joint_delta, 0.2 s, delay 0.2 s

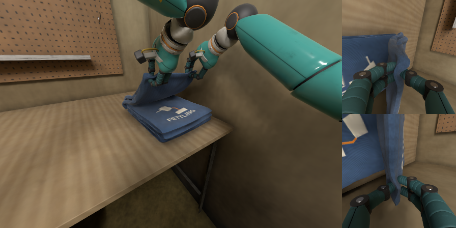R joints 56 21 -7 79 31 -68 -8, 714 -148 205, 75 31 -58, 49 33 81, 2, tips 0 -13 145, 12 5 148, -12 6 147. L joints 107 20 -96 79 -128 88 119, 608 10 205, 72 36 -59, 49 34 80, 1, tips 0 8 145, 12 -11 146, -12 -9 146. Torso joints 484. Base. Head -6 27. Camera 199 -9 269, 89 -9 -46, -10 -99 0

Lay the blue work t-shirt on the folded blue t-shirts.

R454509501540508498494498t500533480i500471482m500473484 L482476497508497516533499t500468478i500524487m500526486 B500500500 E501500
